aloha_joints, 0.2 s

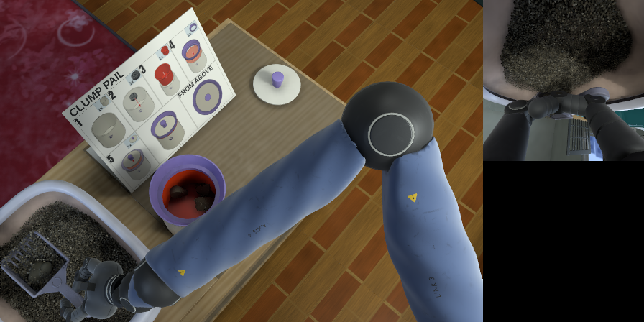R joints 126 16 -125 116 -30 -17 51, 785 158 150, 53 46 -71, -70 72 -6, 0, tips 0 -4 166, 15 -27 117, -15 31 178. Torso joints 531. Base. Camera 444 -28 1173, 30 -26 -92, -65 -76 0
[2.192, 0.279, -2.174, 2.027, -0.527, -0.292, 0.898, 0.00, 0.000, -0.004, 0.166, 0.015, -0.027, 0.117, -0.015, 0.031, 0.178, 0.531, 0.000, 0.000, 0.000]

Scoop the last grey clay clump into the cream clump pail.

[2.196, 0.297, -2.182, 2.038, -0.519, -0.296, 0.885, 0.00, 0.000, 0.003, 0.162, 0.015, -0.027, 0.116, -0.015, 0.015, 0.173, 0.531, 0.000, 0.000, -0.001]
